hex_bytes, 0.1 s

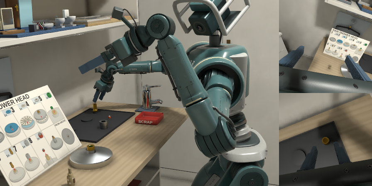R -248 516 1892, -43 87 25, 52 1 86, 45. L -130 160 945, -87 44 23, 25 -3 97, 110. Base. Camera 606, -1 25 97, 100 4 0

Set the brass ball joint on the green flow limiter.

800804871800800800B68800800800800800800000800800800
